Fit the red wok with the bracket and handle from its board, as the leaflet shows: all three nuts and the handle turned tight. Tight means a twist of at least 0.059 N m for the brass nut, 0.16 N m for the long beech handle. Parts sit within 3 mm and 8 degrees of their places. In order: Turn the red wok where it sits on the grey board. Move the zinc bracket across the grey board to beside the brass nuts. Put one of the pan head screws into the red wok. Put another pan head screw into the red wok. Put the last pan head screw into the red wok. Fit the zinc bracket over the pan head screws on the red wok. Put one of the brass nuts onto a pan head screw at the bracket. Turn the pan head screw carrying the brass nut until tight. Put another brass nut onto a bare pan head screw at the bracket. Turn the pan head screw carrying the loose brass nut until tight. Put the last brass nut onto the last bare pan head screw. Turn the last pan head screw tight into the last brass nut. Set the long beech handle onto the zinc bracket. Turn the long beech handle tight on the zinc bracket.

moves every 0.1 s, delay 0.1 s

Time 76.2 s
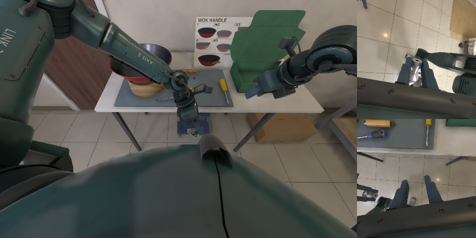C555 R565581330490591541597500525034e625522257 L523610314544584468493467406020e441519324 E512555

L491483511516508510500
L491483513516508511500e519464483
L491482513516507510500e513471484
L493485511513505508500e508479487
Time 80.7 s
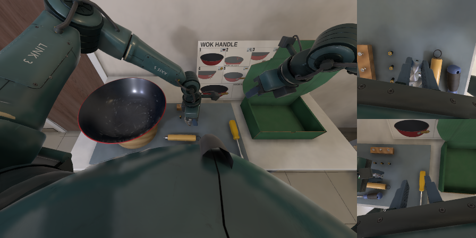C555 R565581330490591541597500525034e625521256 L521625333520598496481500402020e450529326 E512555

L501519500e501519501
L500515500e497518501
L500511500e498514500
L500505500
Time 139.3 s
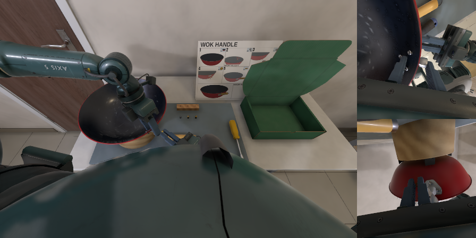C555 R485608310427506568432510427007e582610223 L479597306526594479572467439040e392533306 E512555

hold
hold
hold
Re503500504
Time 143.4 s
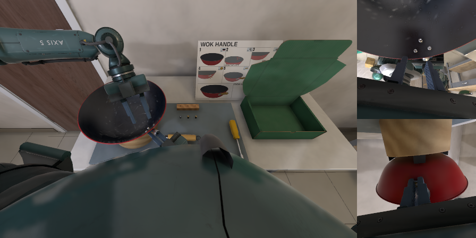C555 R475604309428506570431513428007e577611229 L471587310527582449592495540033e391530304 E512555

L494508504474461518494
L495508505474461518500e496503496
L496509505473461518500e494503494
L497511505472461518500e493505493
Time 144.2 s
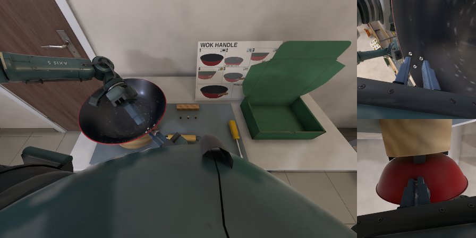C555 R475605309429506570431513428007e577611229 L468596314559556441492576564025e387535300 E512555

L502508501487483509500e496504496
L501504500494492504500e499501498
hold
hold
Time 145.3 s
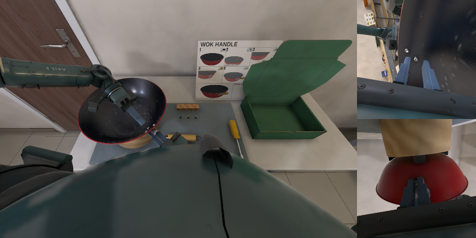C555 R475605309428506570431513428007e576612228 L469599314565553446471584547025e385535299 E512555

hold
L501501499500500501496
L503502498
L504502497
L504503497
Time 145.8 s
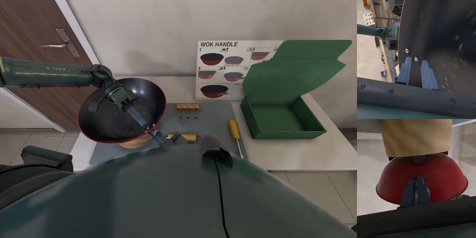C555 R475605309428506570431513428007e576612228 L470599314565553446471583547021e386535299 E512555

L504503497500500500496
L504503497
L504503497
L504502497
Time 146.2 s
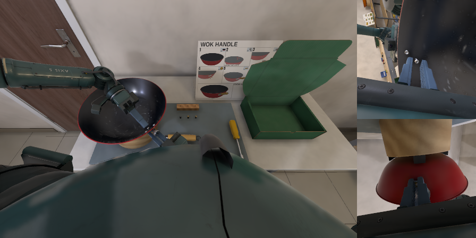C555 R475605309428506570431513428007e576612228 L471600312565553446471583547017e386536300 E512555

L503502498
L502502499
L501501499500501500497
L501500499
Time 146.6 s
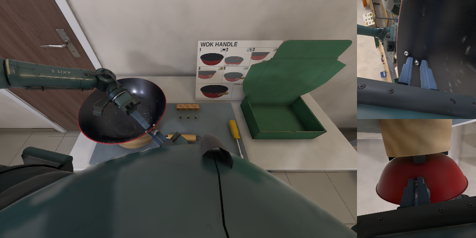C555 R475605309428506570431513428007e576612228 L473601311565553445471583547017e387536300 E512555

L501501499500500500500
L501501499
L501501499
L501501499
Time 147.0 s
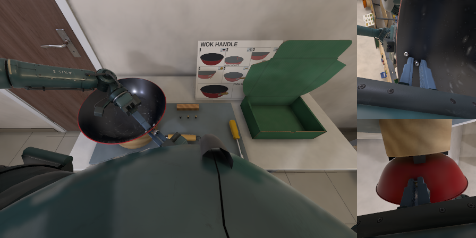C555 R475605309428506570431513428007e576612228 L473602311564553445471583547014e387536301 E512555

L501501499
L501501499
R500500500 L500500500
hold
hold
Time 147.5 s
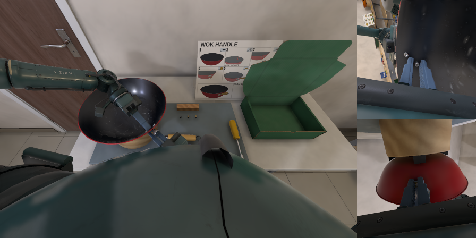C555 R475605309428506570431513428007e576612228 L474602311564553445471583547014e387536301 E512555

hold
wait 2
L499499501
L498498502500500499500
hold
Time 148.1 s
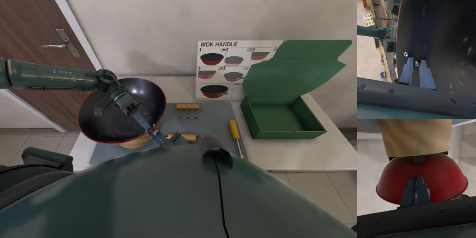C555 R475605309428506570431513428007e576612228 L473602311564553445471583547014e387536301 E512555

L499499500500500500486
hold
hold
hold
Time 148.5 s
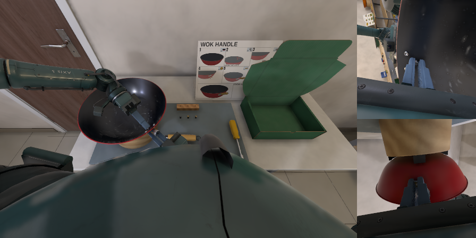C555 R475604309428505570431513428007e576612228 L473601311565553445471583547008e387536300 E512555

L501500499502502497500
L501500499515513486500
L501500500530524474500
L501500500537530468500
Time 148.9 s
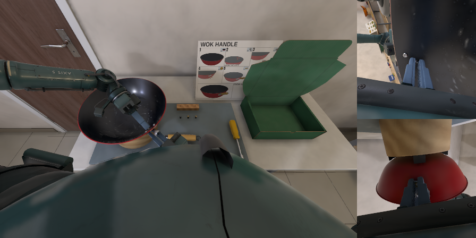C555 R475604308428505570431513428007e576612228 L473601311565553445489578562007e386537300 E512555

L501500500539531467500
L501499499539531467500
L501499499539531467500
L501499499539532467500e499505498
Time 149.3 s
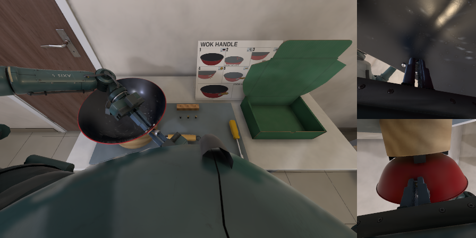C555 R475604309428505570431513428007e576612228 L473601311565553445551523583007e385541298 E512555

L501500500539532467500
L501500500538531467500
L501500499538531466500
L501499499538531467500
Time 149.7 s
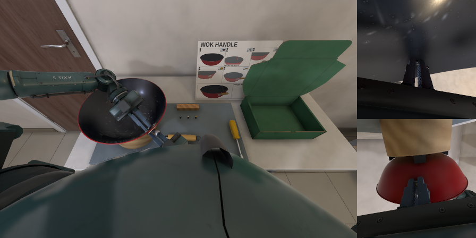C555 R475605309429505570431513429007e576612228 L473602311565553445576451543007e385544297 E512555

L501499499539531467500
L501499500539532466500e499505498
L501499500538531467500
L501499500538531467500
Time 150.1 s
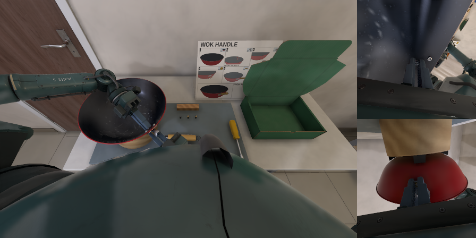C555 R475604309429505570431513429007e576612228 L473602311565553445545416471007e384547296 E512555

L501499499538531467500
L501499499539532466500e500504499
L501500499539532466500
L501499499538531467500
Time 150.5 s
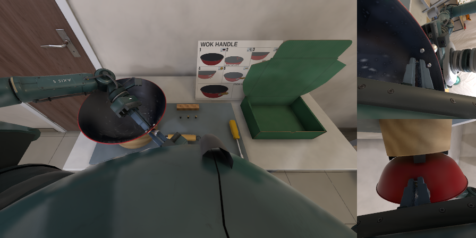C555 R475604309429505570431513429007e576612228 L473601311565553445481442421007e384549295 E512555

L501499499538531467500
L501499499539532467500
L501500499538532467500
L502500500539532466500e501504500
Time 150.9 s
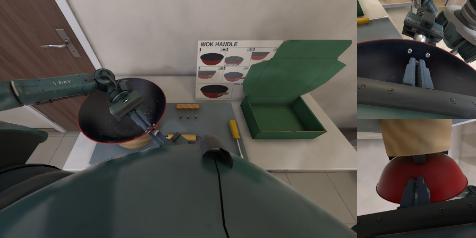C555 R475604308429505570431513429007e576612228 L473601311565554446431511429007e383551294 E512555

L501500500538531467500
L501499499539531467500
L501499499536529469500
L501499499523519480500
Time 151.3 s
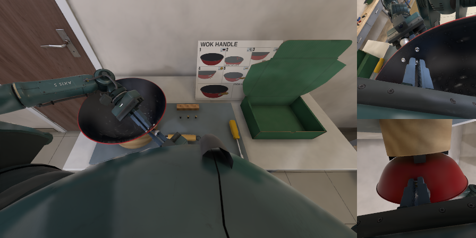C555 R475604309429505570431513429007e576612228 L473601311565553446431572488007e383554293 E512555

hold
L501500500501501499500
hold
hold
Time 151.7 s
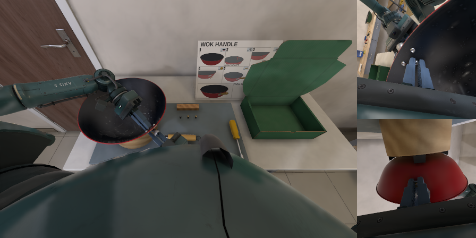C555 R475604309429505570431513429007e576612228 L473601311565553445440580506007e383555293 E512555

L501499499
L501499499499500500510
L501499499499500500506
L501500500
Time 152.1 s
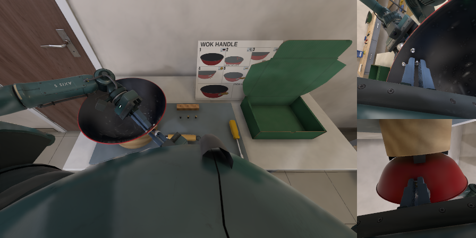C555 R475605308429506570431513428007e576612228 L473601311565553445440580506014e383555293 E512555

hold
L500500500491493507500
L500500500476481520500
L500500500465472529500
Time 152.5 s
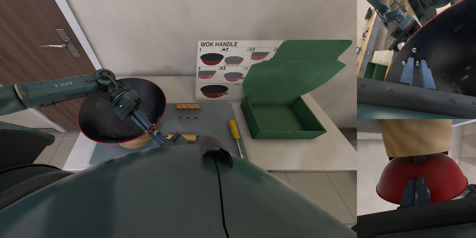C555 R475604309428506570431513428007e576612228 L473601311565553445434574493013e384555293 E512555

L500500501462469532500e500492503
L499500500461469533500
L499500500461469533500
L500500500461469532500
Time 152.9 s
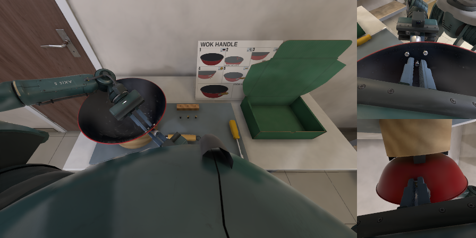C555 R475605309428506570431513428007e576612228 L473601311565553445429517432013e384552294 E512555

L500500500461469533500
L500500500461469533500
L500500500461469533500
L500500500461469533500e500491503
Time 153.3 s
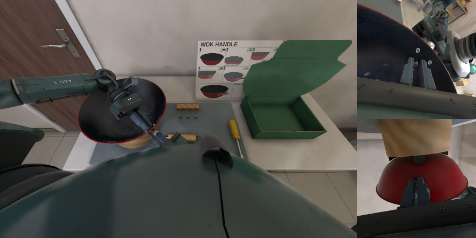C555 R475605309428506570431513428007e576612228 L473601311565552445475446419013e384550295 E512555

L500500500462469533500
L500500500462469533500
L500500500461468533500
L499500500461468533500
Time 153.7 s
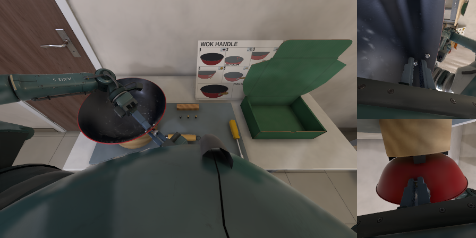C555 R475604309428506570431513428007e576612228 L473601311565553445540415466013e384547296 E512555

L499500500461469533500
L500500500461469533500
L501500500461469533500e502492504
L500500500461468533500
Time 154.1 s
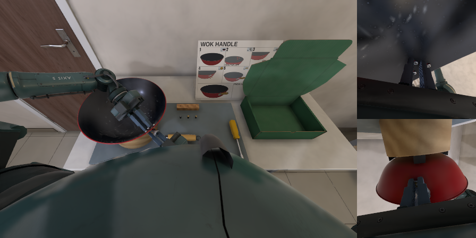C555 R475604309428506570431513428007e576612228 L473601311565553445576446537013e384545296 E512555

L499500501461469533500
L499500500461469532500
L500500500462469532500
L500500499461469533500e503490505
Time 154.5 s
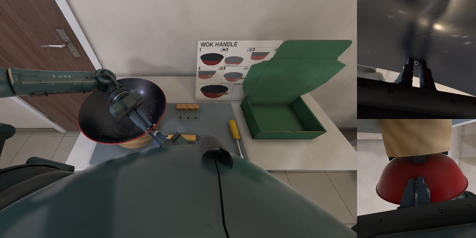C555 R475605309428506570431513428007e576612228 L473601311565553445555516582013e385542298 E512555

L500500500461469533500
L500500500461468533500
L500500500461468533500
L500500500469476526487
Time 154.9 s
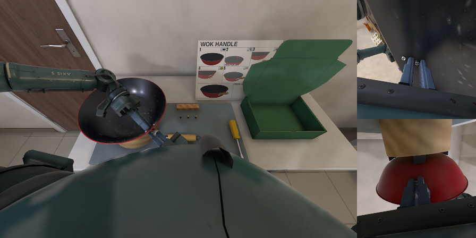C555 R475604309428506570431513428007e576612228 L473601311565553446494575566013e386538299 E512555

L500500501485488513500
L500500500496497503500
hold
L500500499509507492500
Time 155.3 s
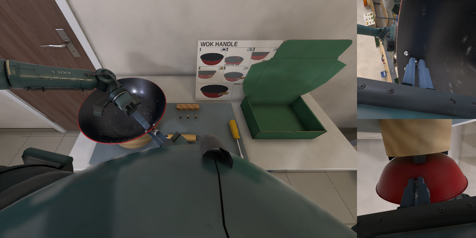C555 R475604309428506570431513428007e577612228 L473601311565553445471584546007e387536300 E512555

L500499499524520480500
L500499499535529471500
L501500500538531468500
L501500500538531467500e499507498
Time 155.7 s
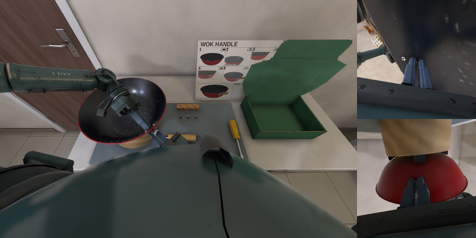C555 R475604308428505570431513428007e577612228 L473601311565553445514562577007e386539299 E512555

L500500500538531467500
L500499500539531467500
L500500500539532466500
L501499500539532466500
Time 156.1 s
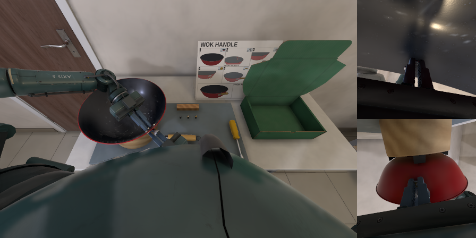C555 R475605309428505570431513428007e576612228 L473602311565553446567495574007e385542298 E512555

L501499500539531467500
L501499500539531467500e499504498
L501499500539531466500
L501499500539531466500
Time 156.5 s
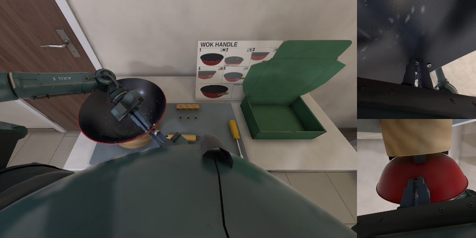C555 R475605309429505570431513429007e576612228 L473602311565553445571431517007e384545297 E512555

L501499500538531467500
L501499500539532467500
L501499500539531467500e500504499
L501499500538531467500
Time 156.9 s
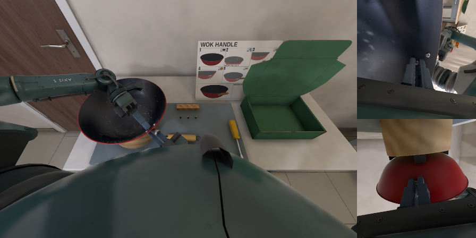C555 R475604309429505570431513429007e576612228 L473602311564553445523418447007e384548295 E512555

L501499500538531467500
L501499500539532466500
L501499499538531466500
L501499499538531467500
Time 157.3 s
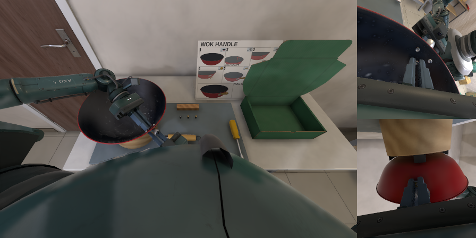C555 R475604309429505570431513429007e576612228 L473601311565553446458466416007e384550294 E512555

L501499499538531467500e500503499
L501499500538532467500
L501499500538531467500
L501499500539531467500
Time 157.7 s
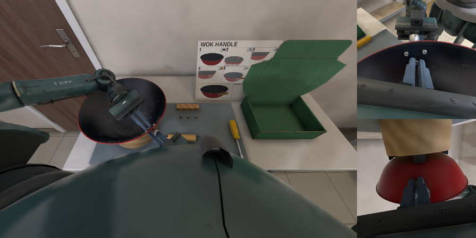C555 R475604309429505570431513429007e576612228 L473601311565553445424537447007e383552294 E512555

L501499499539531467500
L501499499530525474500
L501499499514512487500
hold
